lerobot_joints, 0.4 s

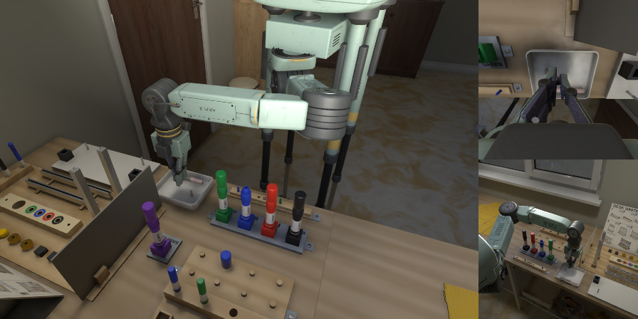R joints -42 104 85 118 75 88 91, 625 -137 819, 0 0 -100, 21 -98 0, 5. Torso joints 562. Base. Camera 1020 357 1355, -64 -46 -62, -57 82 -2
{"j1.pos": -41.6, "j2.pos": 104.0, "j3.pos": 85.1, "j4.pos": 118.1, "j5.pos": 75.1, "j6.pos": 87.9, "j7.pos": 91.1, "grip.pos": 4, "t1.pos": 561.9, "forward.pos": 0.0, "left.pos": 0.0, "turn_left.pos": 0.0}

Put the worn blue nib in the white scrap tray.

{"j1.pos": -41.3, "j2.pos": 103.3, "j3.pos": 86.3, "j4.pos": 118.1, "j5.pos": 76.6, "j6.pos": 86.9, "j7.pos": 91.0, "grip.pos": 0, "t1.pos": 561.9, "forward.pos": 0.0, "left.pos": 0.1, "turn_left.pos": 0.0}
